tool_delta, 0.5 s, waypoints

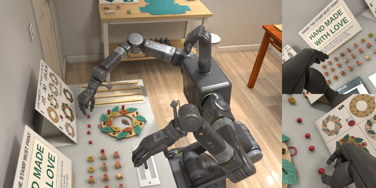R -257 1033 1141, -1 100 -2, -67 -2 -75, 14, tips 15 26 124, 15 68 126, 6 43 74, -10 40 66, -21 39 60. L 63 789 638, -3 100 0, 98 3 17, 96, tips 15 12 123, 21 -106 124, 4 -106 125, -13 -107 122, -28 -104 102. Base. Camera 1898, 2 62 78, 100 -3 0

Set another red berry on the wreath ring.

R501500529499500499499t500500500i500500500m500500500r500500500l499500499 L500500500 B500500500
